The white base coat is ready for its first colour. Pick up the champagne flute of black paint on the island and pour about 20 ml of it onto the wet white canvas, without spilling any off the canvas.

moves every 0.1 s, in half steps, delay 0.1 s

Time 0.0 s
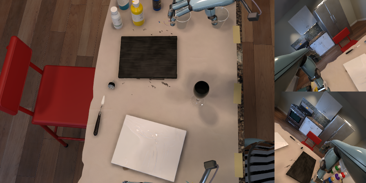C570 R526703382500600500401500511108t516523626i525655627m507655627r489656622l472656603e625695398 L486710251500600500599500489108t516477626i525345627m506345627r489344622l472344603e548702186

hold
R500504498498500500500
R498522492492496496500
R495552484480490493500e496538508
R495582472466484492500e494562510
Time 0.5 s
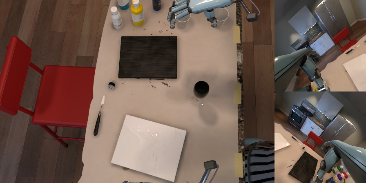C570 R526707380502600495400503509108t516523626i525655627m507655627r489656622l472656603e625696398 L486710251500600500599500489108t516477626i525345627m506345627r489344622l472344603e548702186

R498606462451480490500e500584510
R504618454441480489500e506602506
R511616447433484491500e510616498
R517610445426488494500e523620489 L502500498
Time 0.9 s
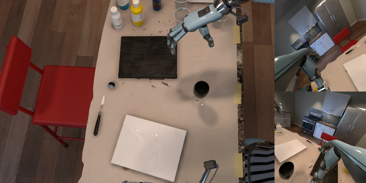C570 R527733368514587452401510489108t516523626i525655627m507655627r489656622l472656603e626721400 L486711252500600500599500489108t516477626i525345627m506345627r489344622l472344603e548703186

R522596451424496496500e535618478
R526584463426502498500e542614468
R525570475432508499500e546602460
R521556485442512501500e544582460
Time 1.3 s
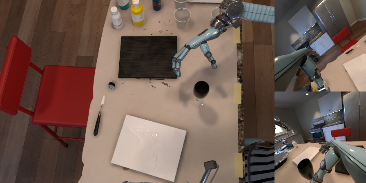C570 R531749358515553417401504485108t516523626i525655627m506655627r489656622l472656603e632740396 L486710251500600500599500489108t516477626i525345627m506345627r489344622l472344603e548702186

R520542493454512500500e540562464
R514530499466510500500e529544471
R508516500480506499500
L500500500
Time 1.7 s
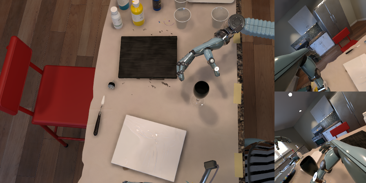C570 R534756356506523403400499493108t516523626i525655627m507655627r489656622l472656603e641756387 L486710251500600500599500489108t516477626i525345627m506345627r489344622l472344603e548702186

hold
R500500500
hold
R500498498t500505500i500495500m500495500r500495500l500497502
R500496492
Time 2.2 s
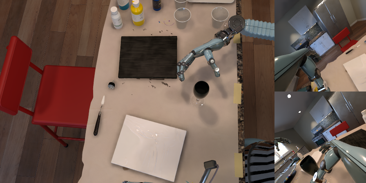C570 R535756356507522403400500493108t516523626i525655627m507655627r489656622l472656603e641756387 L486710251500600500599500489108t516477626i525345627m506345627r489344622l472344603e548702186

R499492484t500505500i500495500m500495500r500495500l500497502
R499492474t500504502i500495500m500495500r500495500l500493501
R499492470t500504502i500495500m500495500r500495500
R500496468t500505500i500495500m500495500r500495500l500495500
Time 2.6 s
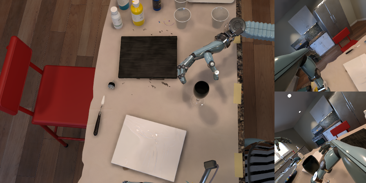C570 R534755352507523403400500493102t516529628i525647627m506648627r489648622l472648607e641756387 L486710251500600500599500489108t516477626i525345627m506345627r489344622l472344603e548702186

R503500470t500506499i500495500m500495500r500495500l500496499
R503502472i500495500m500495500r500495500l500495500
R503504474i500495500m500495500r500495500l500495500
R503504478t500504499i500495500m500495500r500495500l500495500
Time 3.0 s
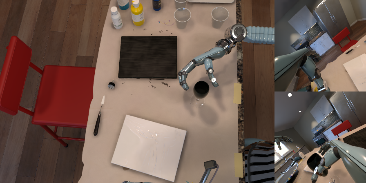C570 R534755345507523403400500493089t516535627i525640627m506640627r489641622l472640606e643757386 L486710251500600500599500489108t516477626i525345627m506345627r489344622l472344603e548702186

R501504482i500495500m500495500r500495500l500495500
R501502484t500497499i500495500m500495500r500495500l500496500
R501502486i500495500m500495500r500495500l500496500
R502502492i500495500m500495500r500495500l500496500
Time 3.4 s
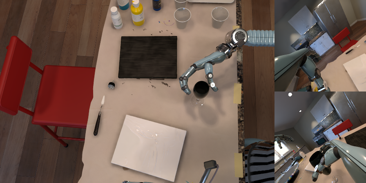C570 R535756341507523403400500493083t516535627i525633627m506634627r489634622l473634607e643758385 L486710251500600500599500489108t516477626i525345627m506345627r489344622l472344603e548702186

Ri500495500m500495500r500495500l500496500
Ri500495500m500495500r500495500l500496500
Rt500499500i500495500m500495500r500495500l500496500
Ri500495500m500495500r500495500l500496500
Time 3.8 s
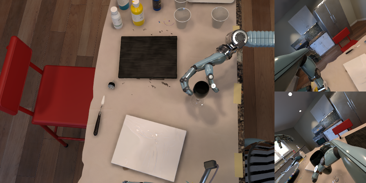C570 R535756341507523403400500493077t516534626i525627627m506627627r489628622l473629606e643758385 L486710252500600500599500489108t516477626i525345627m506345627r489344622l472344603e548702186

Ri500495500m500495500r500495500l500496500
Ri500495500m500495500r500495500l500496500
Ri500495500m500495500r500495500l500496500
Ri500501500m500495500r500495500l500496500
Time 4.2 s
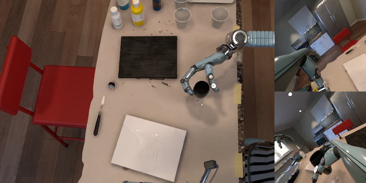C570 R535756341507523403400500493072t516533627i525622627m506622627r489622622l473624606e643758385 L486710251500600500599500489108t516477626i525345627m506345627r489344622l472344603e548702186

Ri500502500m500495500r500495500l500495500
Rt500501500i500499500m501500500r500495500l500496500
Rt500505501i500494500m500499500
Rt500511502i500490500m500498500
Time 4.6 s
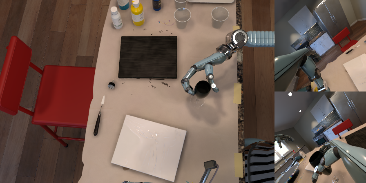C570 R535756341507523403400500493070t516534627i525621627m507619627r489616622l472619606e643758385 L486710251500600500599500489108t516477626i525345627m506345627r489344622l472344603e548702186

Rt500515502i499488499m500494499r500497500l500498500
Rt500514502i499490499m500494499l500497500
Rt500513501i499488498m500492499r500497500l500495500
R500496498m500492499r500497500l500496500
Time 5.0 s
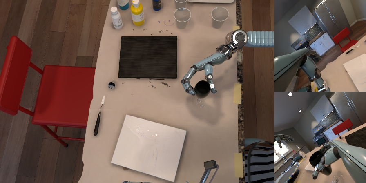C570 R535756341507523403400500493057t516543629i524616627m507617627r489615622l472616606e643758385 L486710251500600500599500489108t516477626i525345627m506345627r489344622l472344603e548702186

R500488498i499487498r500496500
R500476498
R496462496e495474518
R488452491
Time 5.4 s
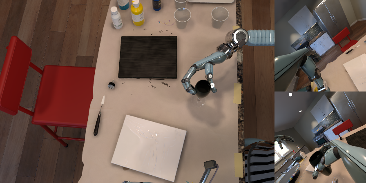C570 R534752341507523403400500493057t516542628i524615627m507616628r489614623l472613606e643757386 L486710252500600500599500489108t516477626i525345627m506345627r489344622l472344603e548702186

R471452475
R452460460502502500500
R437466449512502503500
R431472441524500507500
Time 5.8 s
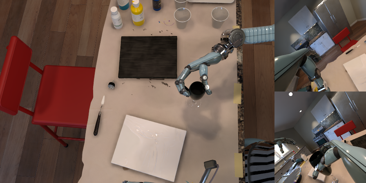C570 R524742333507526404400500493057t516542628i524615627m507616628r489614623l472613606e631747393 L486710252500600500599500489108t516477626i525345627m506345627r489344622l472344603e548702186

R433478443532500508500
R439484449534502508500
R446490455535504510500
R448496459535502510500
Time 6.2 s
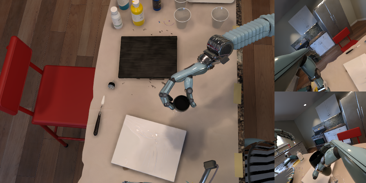C570 R511740322505547412400496492057t516542628i524615627m507616628r489614623l472613606e616736396 L486710251500600500599500489108t516477626i525345627m506345627r489344622l472344603e548702186

R450500458537502510500
R448506457537502510500
R448510455535502510500
R448512455535502510500
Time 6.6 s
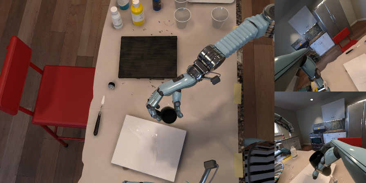C570 R498743312501571429401491490057t516542628i524615627m507616628r489614623l472613606e596730392 L486710252500600500599500489108t516477626i525345627m506345627r489344622l472344603e548702186

R448516455532502508500
R450518456528502509500
R458520462522500507500
R466518468516500505500
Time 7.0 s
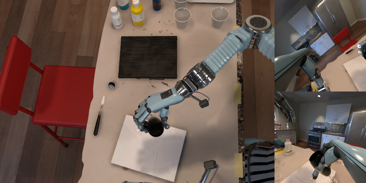C570 R488747304497583444401488489057t516542628i524615627m507616628r489613623l472613606e583732386 L486710251500600500599500489108t516477626i525345627m506345627r489344622l472344603e548702186

R475514477510500504500
R483510485508500504500
R492506492
R498500498
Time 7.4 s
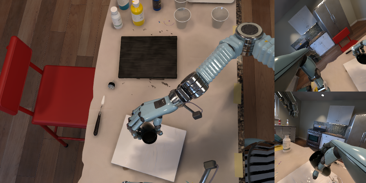C570 R483751300495587451402487487057t516542628i524615627m507616628r489613623l472613606e576734379 L486710251500600500599500489108t516477626i525345627m506345627r489344622l472344603e548702186

hold
hold
hold
hold
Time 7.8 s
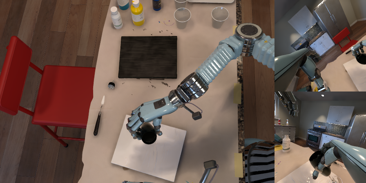C570 R483751300495587451402487487057t516542628i524615627m507616628r489613623l472613606e576734379 L486710252500600500599500489108t516477626i525345627m506345627r489344622l472344603e548702186

hold
hold
hold
hold
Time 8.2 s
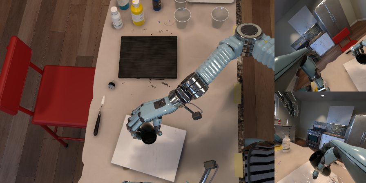C570 R483751300495587451402487487057t516542628i524615627m507616628r489613623l472613606e576734379 L486710252500600500599500489108t516477626i525345627m506345627r489344622l472344603e548702186

R502502500506500502500
R502506498512502503500
R502510496518502505500
R502514496524500505500
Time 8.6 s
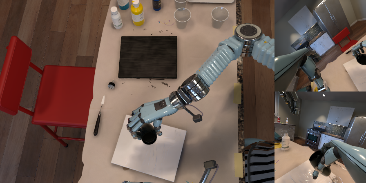C570 R483752300492590458402486487057t516542628i524615627m507616628r489613623l472613606e575734378 L486710251500600500599500489108t516477626i525345627m506345627r489344622l472344603e548702186

R502516496526498505500
R502518494526500507500
R504520494526500507500
R504518494524500507500
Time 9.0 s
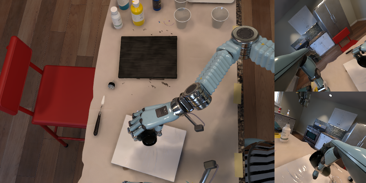C570 R483757300488597477403484484057t516542628i524615627m507616628r489613623l472613606e572734376 L486710251500600500599500489108t516477626i525345627m506345627r489344622l472344603e548702186

R502516494520500505500
R502514494516500503500
R502510496514500503500
R504508498510500502500
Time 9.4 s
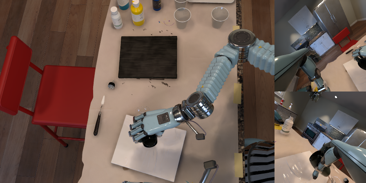C570 R483761299485598489403483482057t516542628i524615627m507616628r489613623l472613606e570734374 L486710251500600500599500489108t516477626i525345627m506345627r489344622l472344603e548702186

R502504498506498502500
R502502500504498502500
R502502500504500500500
R502502500504500500500
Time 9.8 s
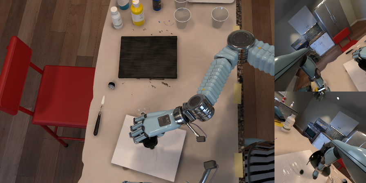C570 R483762299484599493403483481057t516542628i524615627m507616628r489613623l472613606e569735373 L486710251500600500599500489108t516477626i525345627m506345627r489344622l472344603e548702186

R500500498504500502500
R502500498
R502500498502500500500
R502500500502500500500
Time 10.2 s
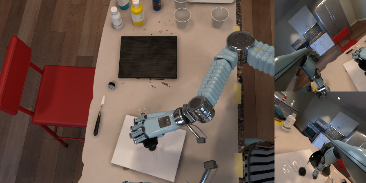C570 R483763299484599495403483480057t516542628i524615627m507616628r489613623l472613606e569735372 L486710251500600500599500489108t516477626i525345627m506345627r489344622l472344603e548702186

hold
hold
R500498500
hold
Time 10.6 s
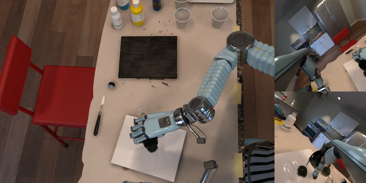C570 R483763299484599496403483480057t516542628i524615627m507616628r489613623l472613606e569735372 L486710251500600500599500489108t516477626i525345627m506345627r489344622l472344603e548702186

hold
R502502498506500502500
R502506498510500504500
R502508496510500504500
